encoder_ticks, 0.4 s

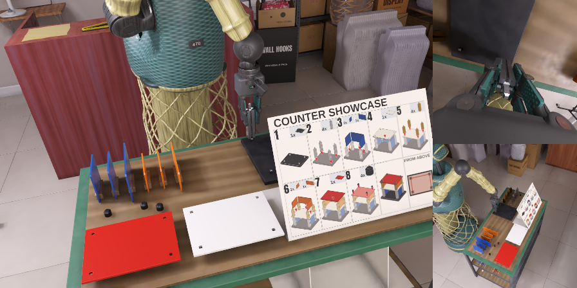R joints 142 -5 29 121 -31 -27 64, 565 32 902, 0 0 -100, -17 -99 1, 23. Torso joints 611. Camera 1474 -425 1491, -78 29 -56, 39 92 -8
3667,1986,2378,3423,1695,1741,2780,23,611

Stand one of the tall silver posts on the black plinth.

3663,1981,2378,3421,1696,1745,2782,13,611
